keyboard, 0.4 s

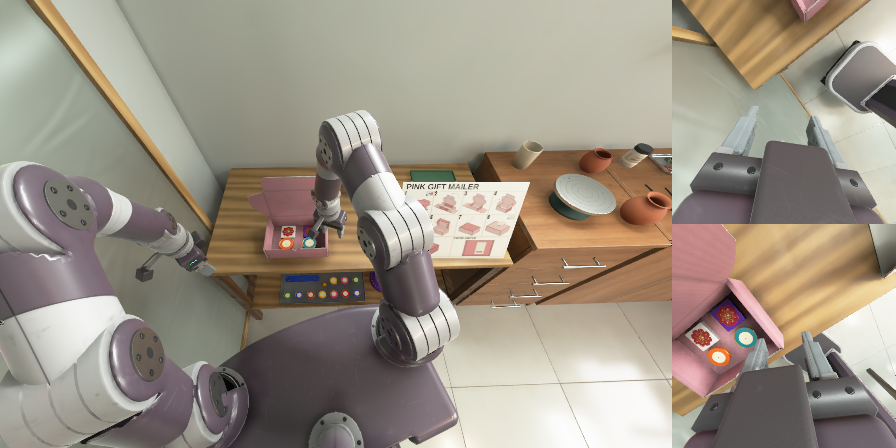R -9 741 469, 8 99 9, 93 -4 -38, 50. L -370 632 303, -7 99 15, 69 16 -71, 70. Base. Head -20 56. Camera 1638, 0 83 56, 100 0 0

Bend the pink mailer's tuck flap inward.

B 35 61 -11.1
